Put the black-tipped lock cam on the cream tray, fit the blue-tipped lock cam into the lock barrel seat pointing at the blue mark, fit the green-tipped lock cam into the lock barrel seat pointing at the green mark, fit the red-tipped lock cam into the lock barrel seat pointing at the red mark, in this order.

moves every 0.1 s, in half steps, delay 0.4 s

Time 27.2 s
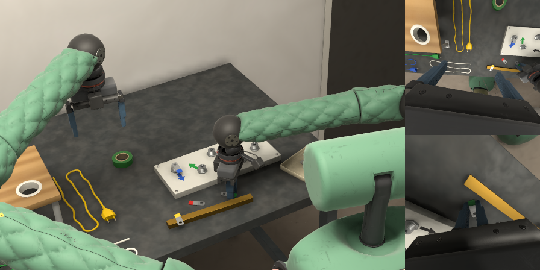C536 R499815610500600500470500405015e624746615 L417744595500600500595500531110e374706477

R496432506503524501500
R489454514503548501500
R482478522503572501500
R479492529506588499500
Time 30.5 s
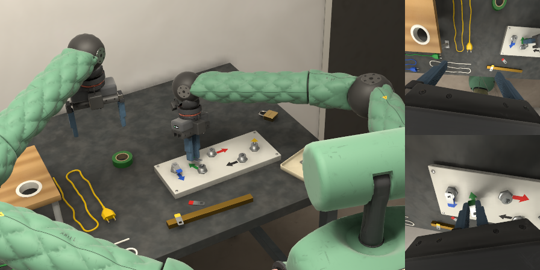C536 R472804639501597476568517571015e592739613 L417744595500600500595500531110e375706476

hold
R508502494
R512508489
R512508489
R509504491
R504500491
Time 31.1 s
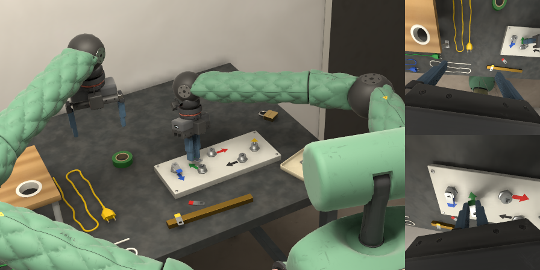C536 R472804639501597475568517571015e592740613 L417744595500600500595500531110e375706476

R502498490
R503496492
R503498492501498502500
R503498492505500502500
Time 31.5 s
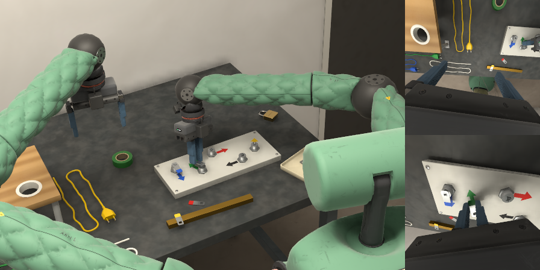C536 R474806637501597476568517571015e595741613 L417744595500600500595500531110e375706476

R504498494510500502500
R503498496515500499500
R503498496520500499500
R503498496521500501500
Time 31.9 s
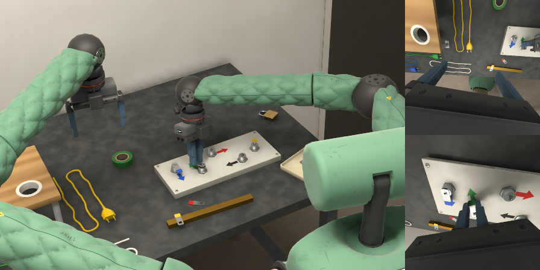C536 R474806636501597476568517571015e595741613 L417744595500600500595500531110e375706476

R504498498519502502500e495486498
R504498498514500502500
R504498498509500500500
R504498498504500500500
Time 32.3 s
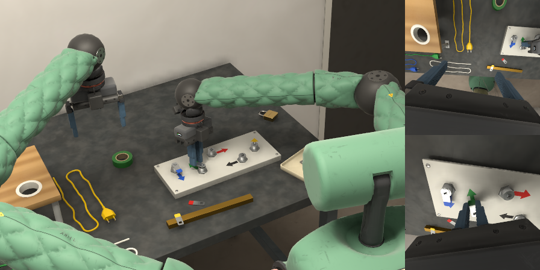C536 R474806636501599488568508573015e597737613 L417744595500600500595500531110e375706476

hold
hold
R504500498500500500513
hold
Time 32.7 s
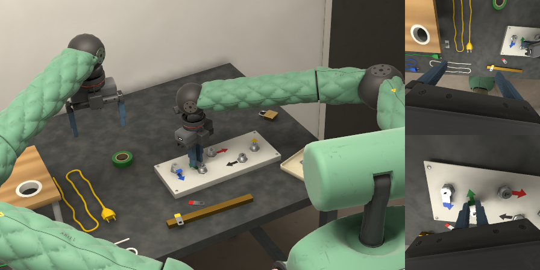C536 R474806636499600499568501573015e598733613 L417744595500600500595500531110e375705476

hold
hold
hold
hold
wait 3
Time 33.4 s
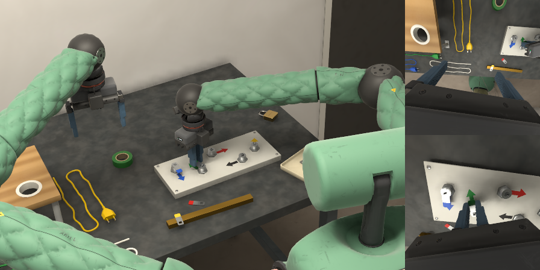C536 R474806636500600500568500573015e598733613 L417744595500600500595500531110e375705477

hold
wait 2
R499494498
hold
hold
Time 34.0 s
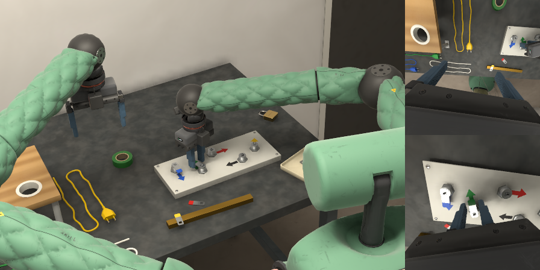C536 R474806636500600500568500573028e598733613 L417744595500600500595500531110e375705477

hold
R502492499
R504482498
R503468496500498500500
R502458490500496500500
R498464470500486500500
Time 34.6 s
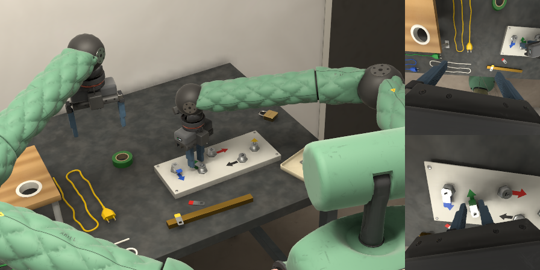C536 R474806636500600500568500573028e598733613 L417744595500600500595500531110e375705476

R498474447500476500500
R496488421500462500500e490498498
R493500403500452500500e486502498
R492516396500450500500e479516499
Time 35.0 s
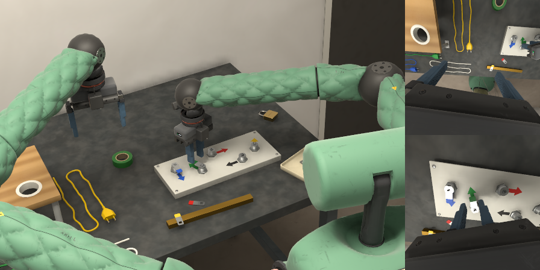C536 R474801635500600500567500574028e598731613 L417744595500600500595500531110e375705476

R493530403500454500500e475524499
R495540428500466500500
R497542454499478498500
R502532477497488499500
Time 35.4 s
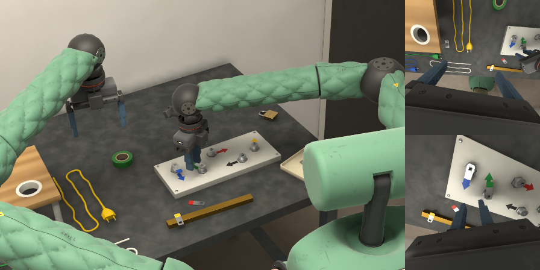C536 R472798620500600500545500589028e598729613 L417744595500600500595500531110e375705476

R503514492
R504504498
hold
hold
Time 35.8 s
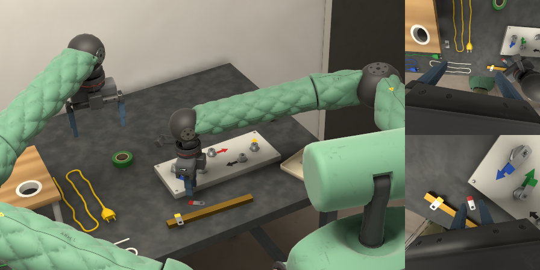C536 R471806604500600501520499598028e596733613 L417744595500600500595500531110e375706477

hold
R504504498
R504512498
R504520500
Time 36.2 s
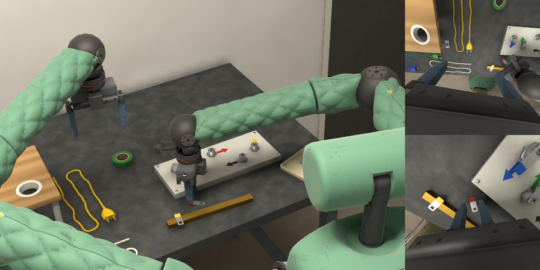C536 R471809603500600500518500598028e596734613 L417744595500600500595500531110e375706477

R504522500501498502500
R504518498
R502512499
R502504499
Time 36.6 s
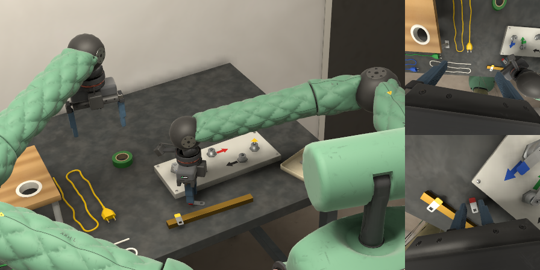C536 R471811603500600499518500598028e596735613 L417744595500600500595500531110e375706477

R502500499
R504498498500500500472
hold
hold
